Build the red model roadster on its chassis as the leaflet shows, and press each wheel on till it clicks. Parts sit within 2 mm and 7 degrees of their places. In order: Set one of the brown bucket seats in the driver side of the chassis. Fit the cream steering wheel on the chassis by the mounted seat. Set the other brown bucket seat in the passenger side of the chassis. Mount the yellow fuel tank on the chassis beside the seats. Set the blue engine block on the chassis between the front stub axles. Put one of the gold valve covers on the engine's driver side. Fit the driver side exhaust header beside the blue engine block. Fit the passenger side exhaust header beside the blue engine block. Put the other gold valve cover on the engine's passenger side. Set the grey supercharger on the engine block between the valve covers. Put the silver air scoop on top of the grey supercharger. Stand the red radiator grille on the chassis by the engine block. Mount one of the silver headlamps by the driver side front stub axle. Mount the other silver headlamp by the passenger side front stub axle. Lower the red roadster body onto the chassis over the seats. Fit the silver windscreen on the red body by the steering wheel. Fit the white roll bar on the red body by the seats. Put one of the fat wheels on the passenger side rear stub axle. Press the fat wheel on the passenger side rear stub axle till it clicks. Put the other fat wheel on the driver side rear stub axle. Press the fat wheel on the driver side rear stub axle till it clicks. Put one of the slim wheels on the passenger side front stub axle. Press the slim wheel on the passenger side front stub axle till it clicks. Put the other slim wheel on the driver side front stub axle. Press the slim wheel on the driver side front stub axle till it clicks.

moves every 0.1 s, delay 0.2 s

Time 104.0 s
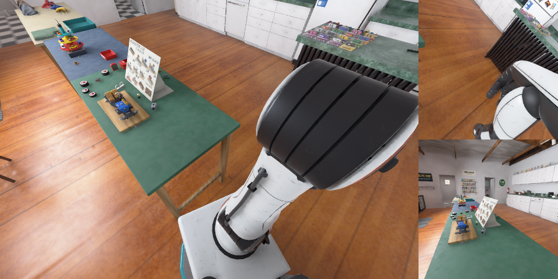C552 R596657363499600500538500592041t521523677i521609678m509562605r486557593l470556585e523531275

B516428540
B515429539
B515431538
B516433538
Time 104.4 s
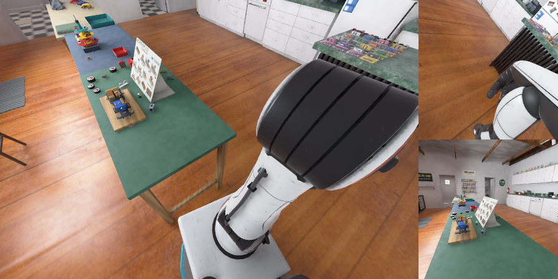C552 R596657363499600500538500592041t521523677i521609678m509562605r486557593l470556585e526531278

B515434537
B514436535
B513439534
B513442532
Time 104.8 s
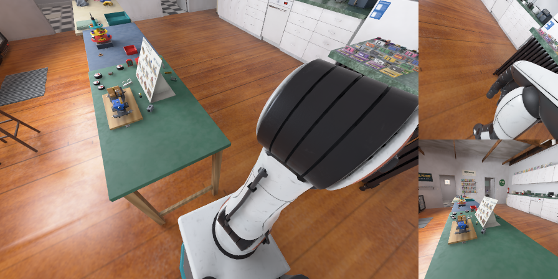C552 R597657363500600500538500592041t521523677i521609678m509562605r486557593l470556585e526531278

B512444531
B511448529
B511451527
B510455524
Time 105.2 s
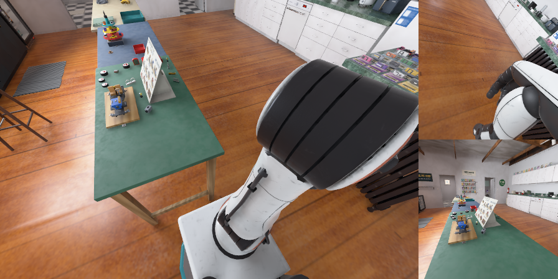C552 R596657363499600500538500592041t521523677i521609678m509562605r486557593l470556585e526531278

B509459523
B507464521
B507467518
B506472515
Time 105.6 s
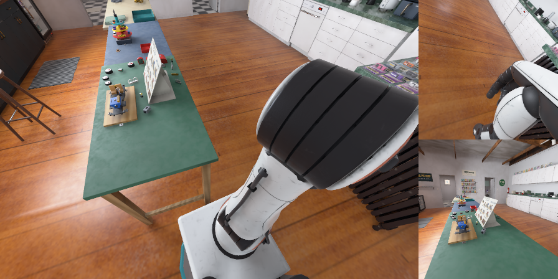C552 R597657363499600500538500592041t521523677i521609678m509562605r486557593l470556585e526531277

B505476513
B503481511
B502486508
B502491505
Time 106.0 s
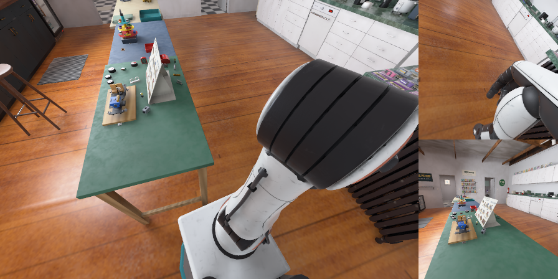C552 R596657363499600500538501592041t521523677i521609678m509562605r486557593l470556585e525531277

B501496502
B501497502
B502495505
B503489510
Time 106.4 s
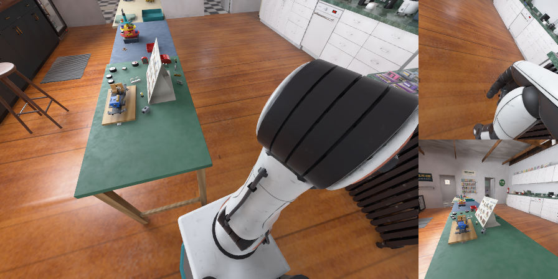C552 R597657363499600500538500592041t521523677i521609678m509562605r486557593l470556585e526531278

B505484515
B507479520
B509474525
B510469529
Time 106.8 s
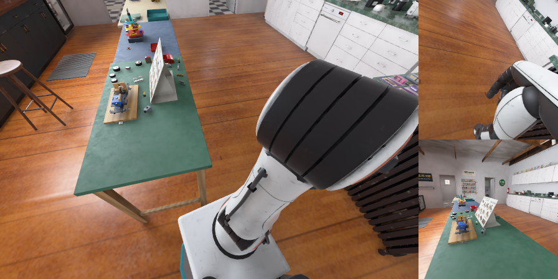C552 R597657363500600500538500592041t521523677i521609678m509562605r486557593l470556585e525531277

B511465534
B513461538
B515457542
B516453546
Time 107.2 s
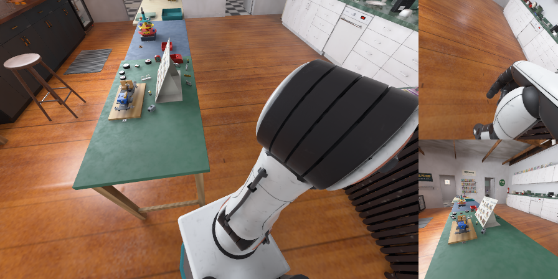C552 R597657363500600500538500592041t521523677i521609678m509562605r486557593l470556585e524531276

B518450549
B519447552
B520443556
B522440559
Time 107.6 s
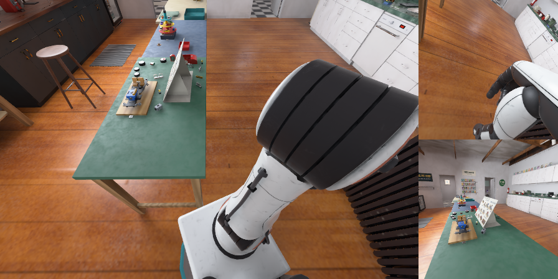C552 R597657363500600500538500592041t521523677i521609678m509562605r486557593l470556585e526531278

B523438560
B523436562
B524434565
B525433566
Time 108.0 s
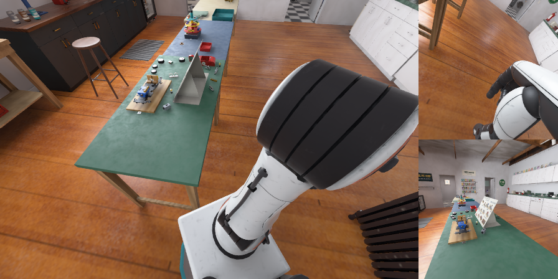C552 R597657363500600500538500592041t521523677i521609678m509562605r486557593l470556585e523531275

B526432568
B526431568
B525430568
B525430568
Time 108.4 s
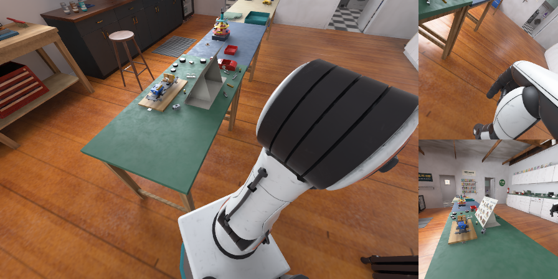C552 R597657363500600500538500592041t521523677i521609678m509562605r486557593l470556585e523531275

B525432567
B526433566
B525433565
B524434565
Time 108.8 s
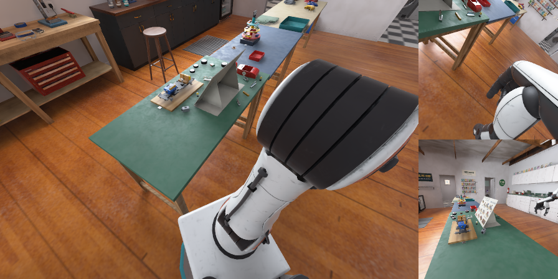C552 R596657363499600500538500592041t521523677i521609678m509562605r486557593l470556585e526531278

B523436563
B523438561
B522441558
B520444555
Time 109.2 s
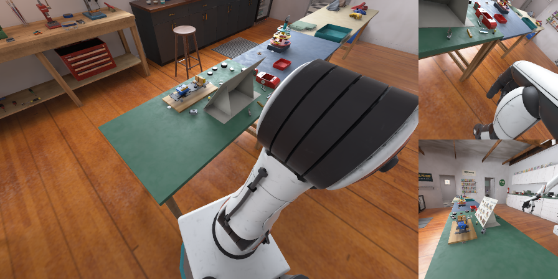C552 R597657363499600500538500592041t521523677i521609678m509562605r486557593l470556585e523531275

B518447552
B517450549
B516454545
B515457542
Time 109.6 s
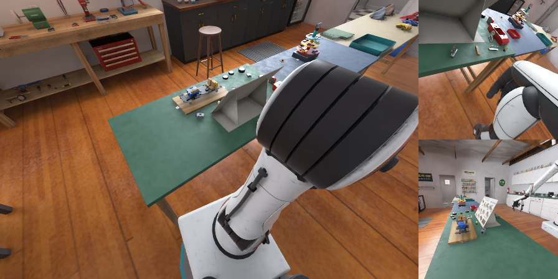C552 R596657363499600500538501592041t521523677i521609678m509562605r486557593l470556585e524531276

B513461538
B512466533
B510470529
B508475525
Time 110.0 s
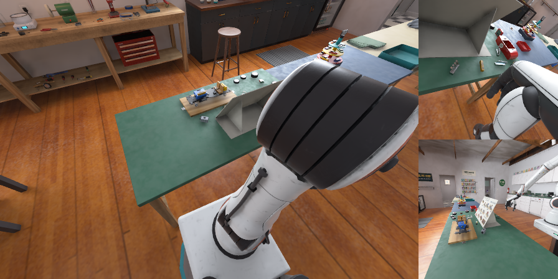C552 R597657363499600500538500592041t521523677i521609678m509562605r486557593l470556585e525531276

B506480519
B505485514
B503490510
B502495506
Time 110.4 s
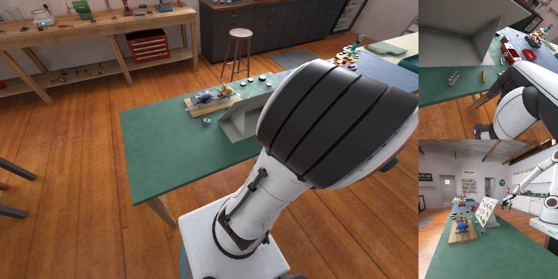C552 R596657363499600500538501592041t521523677i521609678m509562605r486557593l470556585e526531277

hold
hold
hold
hold
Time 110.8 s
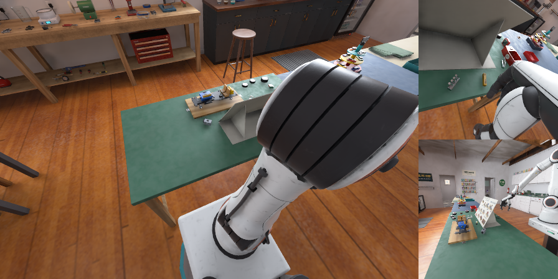C552 R597657363499600500538500592041t521523677i521609678m509562605r486557593l470556585e526531278

hold
B505501500
B517502500
B533504499
B546506499
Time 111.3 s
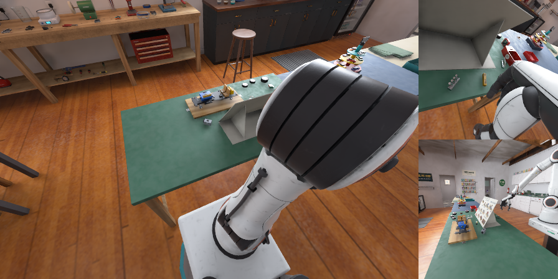C552 R596657364499600500538500592041t521523677i521609678m509562605r486557593l470556585e525531280

B551507499
B548507500
B538506500
B524504500
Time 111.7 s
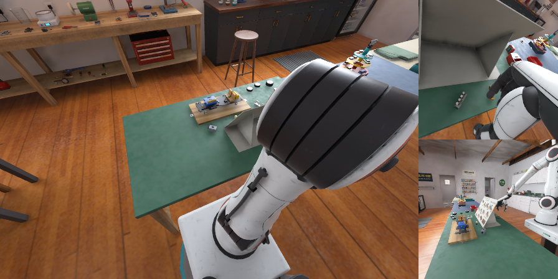C552 R597657363500600500538500592041t521523677i521609678m509562605r486557593l470556585e526531277

hold
hold
hold
hold
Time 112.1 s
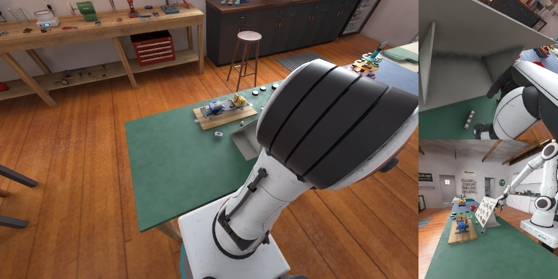C552 R597657363500600499538501592041t521523677i521609678m509562605r486557593l470556585e526531277

hold
hold
hold
R498510501
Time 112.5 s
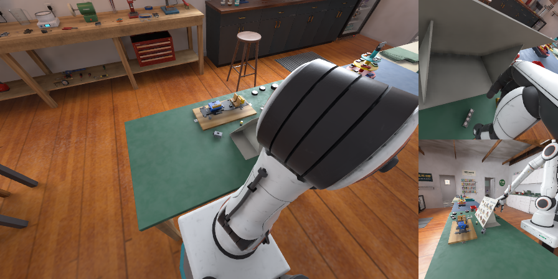C552 R597657363499600500538500592041t521523677i521609678m509562605r486557593l470556585e526531278

R497521502500501499500
R498522502
R499515501501500499500
R499507500
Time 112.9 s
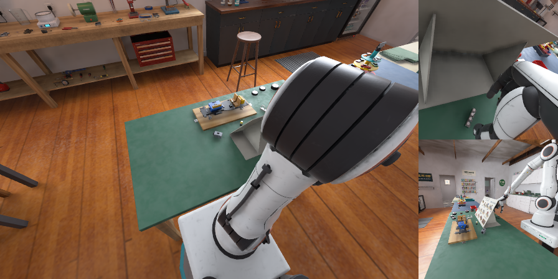C552 R596663364500600500539500592041t521523677i521609678m509562605r486557593l470556585e530532281

hold
hold
hold
hold
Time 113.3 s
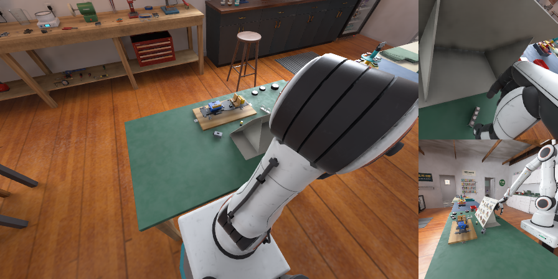C552 R596666364501600501539499592041t521523677i521609678m509562605r486557593l470556585e531532282

hold
R500500499
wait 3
R499507498
R498514497499500500500
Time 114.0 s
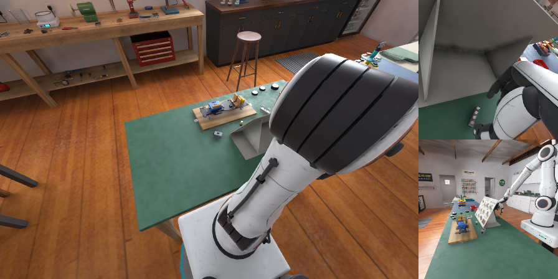C552 R596666364501600501539499592041t521523677i521609678m509562605r486557593l470556585e531532282

R499518498
R500517500
R499518500
R499517499
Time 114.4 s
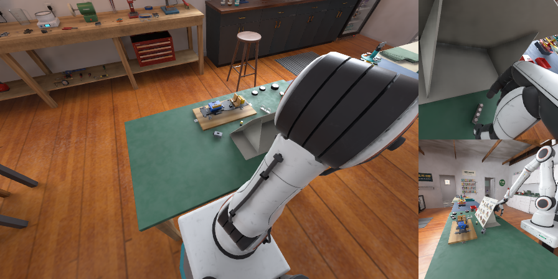C552 R596673363500600500539500592041t521523677i521609678m509562605r486557593l470556585e535533286

R499513499
R500507500
hold
R499501499
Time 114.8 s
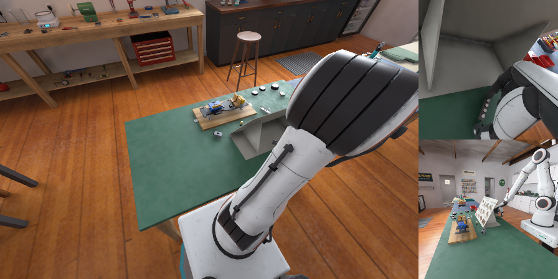C552 R596679363500600500539500592041t521523677i521609678m509562605r486557593l470556585e539534289

Ri500501500
Ri500501500
Rt500504500i500498500
R499500500t500506500i500496500
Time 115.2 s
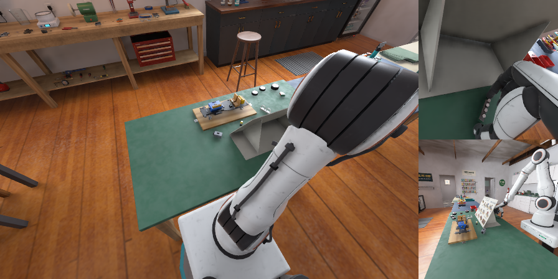C552 R596679363501600500539499592041t521523677i521609678m509562605r486557593l470556585e539534289

R499499500
Rt500506500i500495500
Rt500505500i500496500
Rt500505500i500496500
Rt500505500i500496500
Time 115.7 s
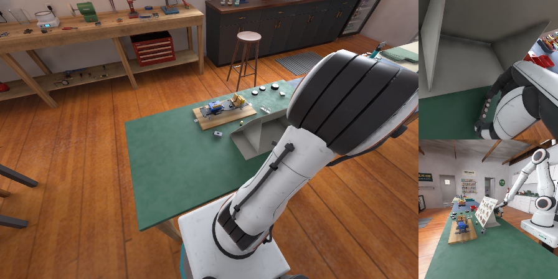C552 R596679363501600500539500592032t521530677i521605678m509562605r486557593l470556585e539534289

Rt500502500i500498500
Rt501508498i501491499m500500497r500500498l500500498
Rt502515496i502485497m500500495r500500496l501500496
Rt502517496i502483496r500500496
R500497500501500500500t501517496i502482496m500500495r500500496l501501496
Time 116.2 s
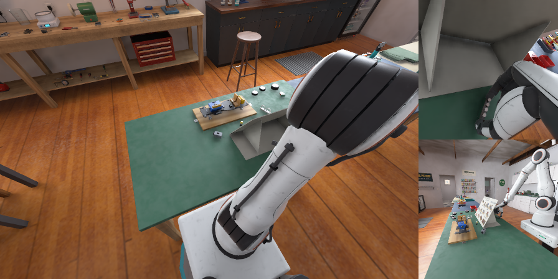C552 R596679363501600500539500592027t521534677i522603678m509562603r486557592l470556584e539534289

R500488499504498501500m500500496r500500496l501501496
R500476498507496503500m500500496r500501496
R499462494513491503500m500500496r500501496l500501497
R497451492517485501500m500500496r500501496l500501497
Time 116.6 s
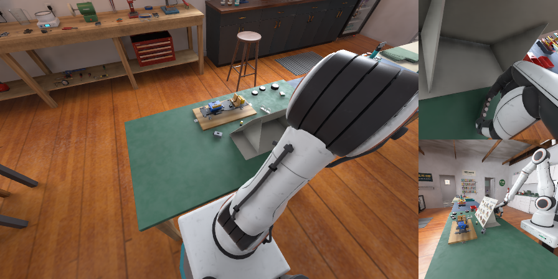C552 R596674363499600506536495593026t521534676i522602678m509562597r486557586l470557578e537533286

R492443491515480498500m500500496r499501496l500501497
R487441491512476496500m500501496r499501497l500501497
R483440493509474494500
R480440494506472494500m500501498r500502498l500501498
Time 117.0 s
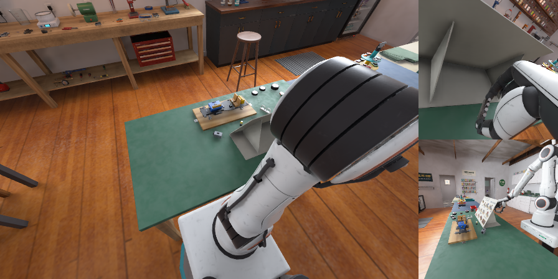C552 R592650361498596527508474596027t521534676i522602678m509563591r486558581l469558574e526531276

R477440497502470495500
R477442500500470496500
R478442507499470498500r499502499
R478445515498470501500
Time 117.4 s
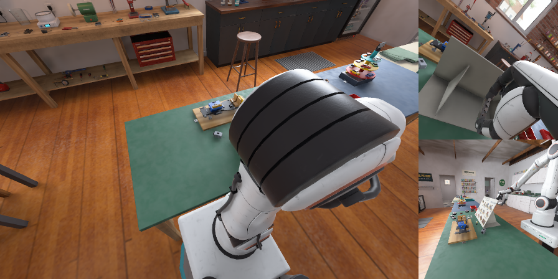C552 R584627359497595531470470590027t521534676i522602678m509564589r486560580l469560572e516531272

R480452528500472505500
R481462541503474510500
R481478552504476513500
R480492559505477513500
